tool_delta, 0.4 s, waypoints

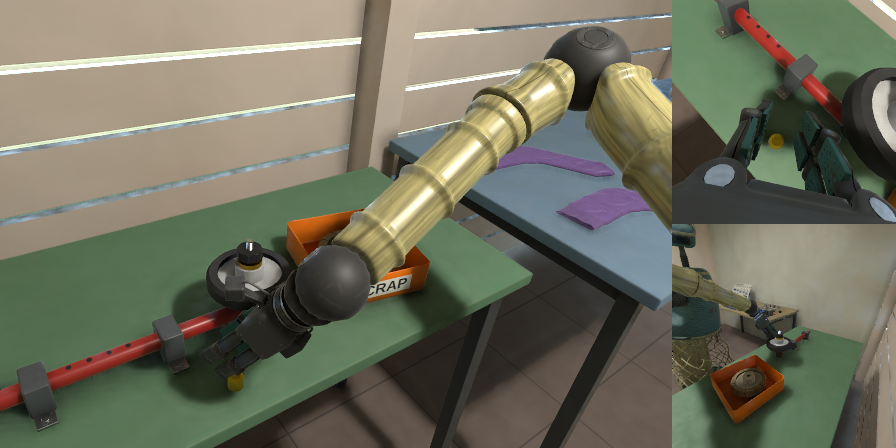R -102 554 506, -57 78 24, 38 0 92, 40. Camera 628, 5 54 84, 100 -9 0

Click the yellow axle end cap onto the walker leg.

R476500531
